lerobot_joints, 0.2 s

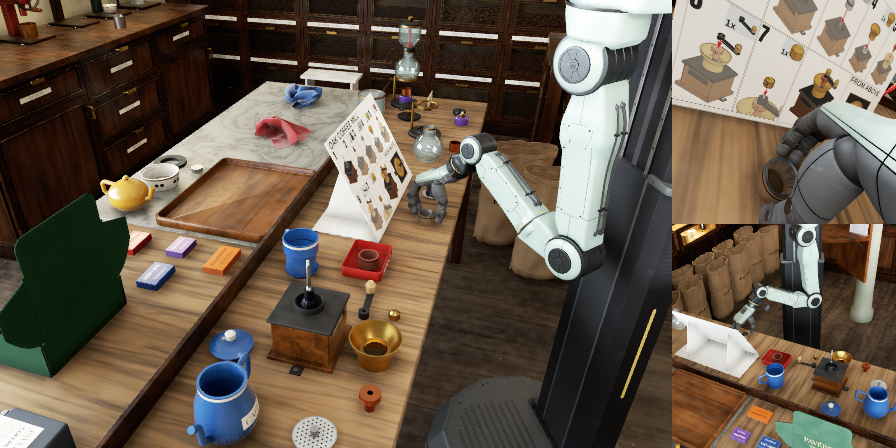R joints 65 -14 133 5 -82 -6, 271 -325 31, 0 0 -100, 53 -85 0, 62, tips 19 16 149, 31 97 150, 8 97 150, -13 48 80. Torso joints 637. Base. Camera 697 994 817, -11 -85 -52, -99 13 0
{"j1.pos": 65.1, "j2.pos": -13.9, "j3.pos": 133.0, "j4.pos": 4.6, "j5.pos": -82.3, "j6.pos": -6.3, "grip.pos": 54, "thumb_x.pos": 19.2, "thumb_y.pos": 15.6, "thumb_z.pos": 149.1, "index_x.pos": 31.0, "index_y.pos": 96.9, "index_z.pos": 149.7, "middle_x.pos": 7.8, "middle_y.pos": 96.8, "middle_z.pos": 149.9, "ring_x.pos": -13.4, "ring_y.pos": 48.2, "ring_z.pos": 79.6, "t1.pos": 637.4, "forward.pos": 0.0, "left.pos": 0.0, "turn_left.pos": 0.0}

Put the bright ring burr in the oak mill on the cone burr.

{"j1.pos": 65.1, "j2.pos": -13.9, "j3.pos": 133.0, "j4.pos": 4.5, "j5.pos": -82.2, "j6.pos": -6.4, "grip.pos": 50, "thumb_x.pos": 19.2, "thumb_y.pos": 19.1, "thumb_z.pos": 149.1, "index_x.pos": 31.0, "index_y.pos": 93.4, "index_z.pos": 149.7, "middle_x.pos": 7.8, "middle_y.pos": 93.3, "middle_z.pos": 149.9, "ring_x.pos": -13.5, "ring_y.pos": 48.3, "ring_z.pos": 79.3, "t1.pos": 637.5, "forward.pos": 0.0, "left.pos": 0.0, "turn_left.pos": 0.0}
